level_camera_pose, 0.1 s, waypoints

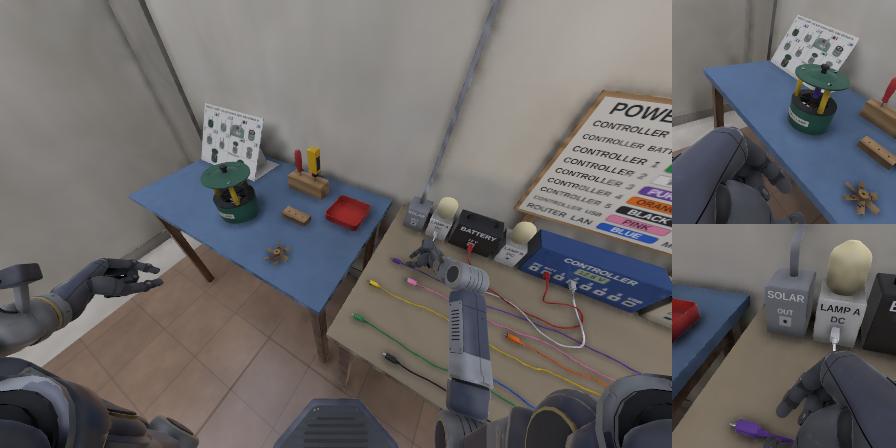R 250 617 434, -48 82 31, 54 0 84, 9, tips 15 30 124, 15 64 125, 7 43 74, -10 40 66, -21 39 60. L -382 412 248, 56 69 45, 62 0 -78, 9, tips 15 -30 124, 15 -64 126, 7 -44 74, -10 -40 66, -21 -39 59. Base. Head 0 46. Camera 673, 0 72 70, 100 0 0
R563654359452582531554500584009t500500500i500500500m500500500r500500500l500500500 L405603312556569545562500422009t500500500i500500500m500500500r500500500l500500500 B500500500 E500500

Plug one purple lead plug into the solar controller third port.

R557662364452582531554500584009i500501500r500501500 L405603312556570545562500422009t501500500 E502499
